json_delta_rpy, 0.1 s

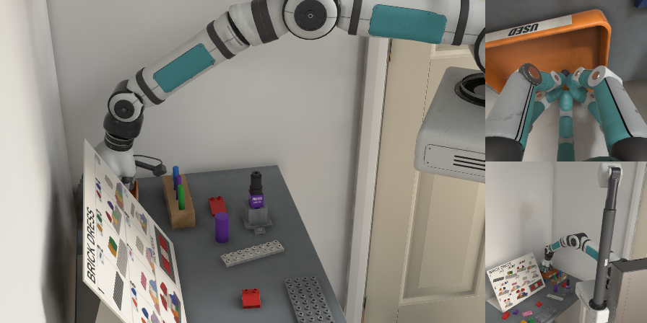R 804 235 799, 28 9 -96, 57 78 24, 10, tips 0 -14 143, 11 -4 143, 7 10 143, -8 10 142, -11 -4 142. Base. Camera 12 1373 1669, 33 -80 -50, -93 -38 0

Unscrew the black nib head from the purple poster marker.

{"arm": {"position": {"x": -9.2, "y": -3.2, "z": 17.4}, "rotation": {"roll": 1.6, "pitch": 0.8, "yaw": -5.6}, "index": {"index_x": 0.9, "index_y": -0.6, "index_z": 1.3}}}
